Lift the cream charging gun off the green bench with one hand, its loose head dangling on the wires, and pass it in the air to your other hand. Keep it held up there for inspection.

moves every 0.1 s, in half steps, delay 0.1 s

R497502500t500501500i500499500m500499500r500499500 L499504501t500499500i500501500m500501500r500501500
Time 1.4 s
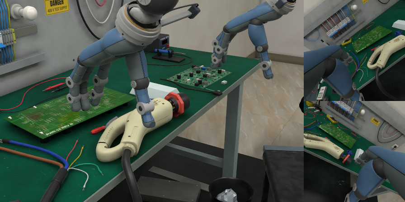C523 R570596548500600500422500563154t526483696i537667699m507668700r478668694e646442493 L479591458500600500578500437154t526517696i537333698m507332700r478331694e555446387

R496502499501498504500t500509502i500491501m500491500r500491500 L497508514500496500500t500496501i500504501m500505500r500505500
R496500496507496510500t500511502i500487501m500488500r500488500 L494514534501492499500i500506501
R494500491510492518500t500509501i500493501m500488500r500488500 L492522561504486499500t500495501i500505501m500505500r500505500
R493498487515488527500t500505500i500495500m500495500r500495500 L491530585506480497500t500494501m500499500r500503500
R490498482518486533500t500503500m500496500r500497500 L489536606507474499500t500490502i500503501m500501500
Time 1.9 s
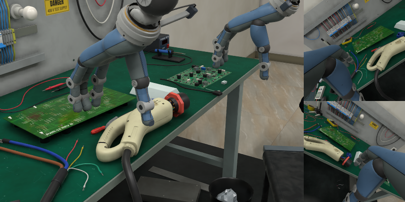C523 R569595547493600504421492561136t527494698i537656700m507655700r478656694e647442494 L479593464501600501581500441148t527512698i537340700m507338700r478337694e557449391

R489496480521484536500t500503501m500499500 L488540622508470500500t499500500i500501500m500502500
R487498481518484533500t500514502i500493501m500495500 L489538614508472500500t500502500i500499500
R489500486512488524500t500505500i500497500m500499500 L493532593507480501500e554564581
R492500489507490518500t500511501i500493501m500497500 L495524569506484503500i500499500e529542547
R492500489506492514500t500492498i500504499m500502500 L495520552506488503500e510526524
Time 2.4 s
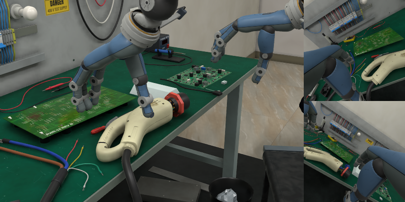C523 R566594544470594516420466550120t527504699i537649700m507651700r478654694e652445502 L477600485503600505590499456145t526510698i537339700m507339699r478338694e567464413

R493500490506492514500 L494518548506488503500e497522514
R492502491507492516500 L494520551506488500500e491524514
R492502491510492518500i500502500 L491530562506486500500e487536518
R489502489511490523500 L488536576508482500500e481548524
R487502484515488527500 L489548586508480500500e476564529
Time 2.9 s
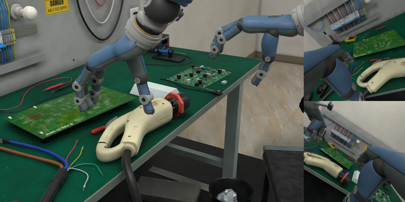C523 R565593543459589520422454543130t526497698i537653700m507653700r478654694e654449509 L476603496503600508594500465145t526510698i537340700m507339700r478338694e565471417

R486500483517486531500 L489562592508478500500e474580534
R485500481518484533500 L489572589508478500500e474590537
R486500483517484531500 L491580573507482499500e478590532
R485500484514486528500 L492578552506488500500e486578528
R486500486511490523500 L495570530e493556518
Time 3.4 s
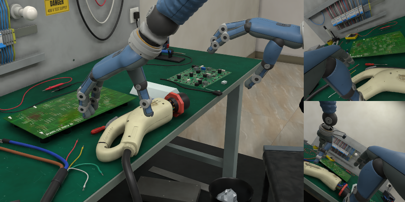C523 R561591540439575525431434528130t527497698i537653700m507653700r478654694e654461521 L475616513502599512598500479145t527510698i537340700m507339700r478338694e558488423

R487500490508492517500 L497556514504498501500e503536514
Le507516510
hold
L497508500
hold
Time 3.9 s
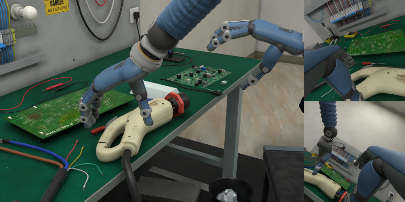C523 R559590538431567526436426522130t527497698i537653700m507653700r478654694e652469527 L474624516502599514598501481145t527510698i537340700m507339700r478338694e556497426

hold
R497504500500500500500
hold
L497506500
L496508501
hold
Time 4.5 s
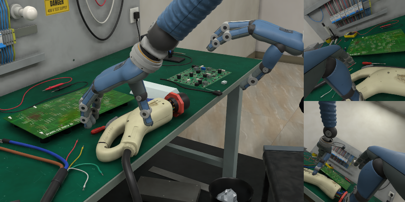C523 R559590538431567526436426522130t527497698i537653700m507653700r478654694e652469527 L474624516501599514598501481145t527510698i537340700m507339700r478338694e556497426

hold
hold
hold
L497518500i500499500r500504500e499502499
L497536500t500491502i500504501m500503500e490514498
L499556499t500497500i500502500e483528500
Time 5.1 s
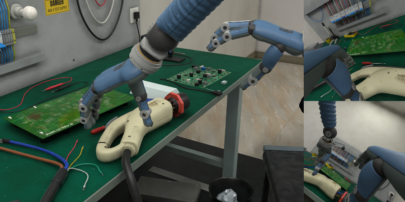C523 R559590538431567526436426522130t527497698i537653700m507653700r478654694e652469527 L474625516501599514598501481145t527510698i537339700m507339700r478339694e555497426

L499566499i500503499m500503500e480534500
L500568497t500499500i499500500m500502500e482536501
L501564499t500483502i500508501m500507500e484534501
L501554499t500497500i500503500m500502500e491528503
L501544501t500490501i500507501m500503500e493522501
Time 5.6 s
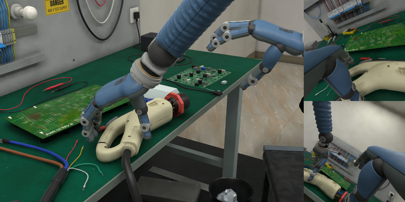C523 R559590538431567526436426522130t527497698i537653700m507653700r478654694e652469527 L474636515502599513598501481133t527502699i536344701m507344699r478342694e551505426

L497530500t500511498i500495499m500496500
Lt500509498
hold
hold
hold
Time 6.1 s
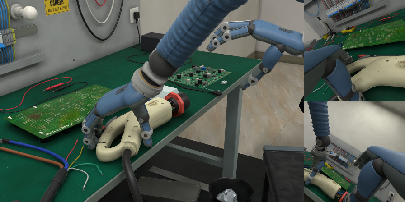C523 R559590538431567526436426522130t527497698i537653700m507653700r478654694e652469527 L475642515502599514598501481138t526507698i537344700m507343700r478342694e549509426

Lt500494500i500504500m500505500r500505500
hold
Lt500493500m500505500r500505500
Lt500494500i500503499m500505500r500505500
Lt500494500i500503500m500505500r500505500
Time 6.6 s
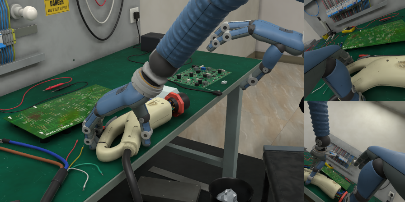C523 R559590538431567526436426522130t527497698i537653700m507653700r478654694e652469527 L475642515501599514598501481127t527500698i537347700m507348699r478347694e549509426

Lt500494500i500504500m500505500r500505500
Lt500494500i500506500m500505500r500505500
Lt499500500i500504500m499500500r500505500
Lt499497500i501500500m500501500
L499504499t499483501i500507501m500504500
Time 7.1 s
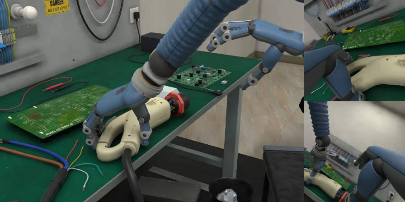C523 R559590538431567526436426522130t527497698i537653700m507653700r478654694e652469527 L475642516501599514598501481118t528496698i537353700m507352699r478355693e549509426

Lt499469500i500515501m500509500r500503500
Lt500461498i499521501m500512500r500505500
hold
Li500522501m500513500r500506500
Lt498464497
